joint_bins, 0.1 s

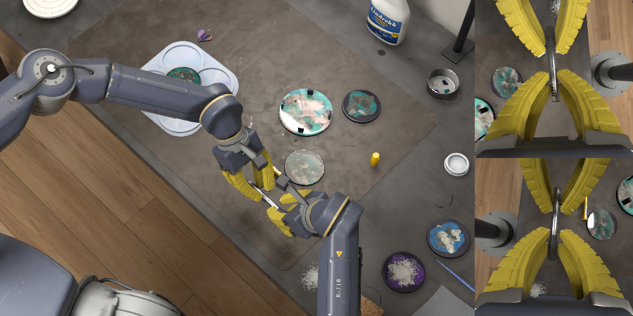R joints 3 41 0 111 -139 98 -74, 489 -344 79, 29 53 -79, 88 -48 0, 15. L joints 81 -13 -117 59 -67 53 -78, 519 -287 79, -25 -46 -85, -88 47 0, 12. Camera -208 -490 1634, 45 16 -88, 29 -96 -2

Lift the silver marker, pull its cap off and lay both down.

126 129 130 128 130 127 126 18 128 130 128 128 128 129 126 17
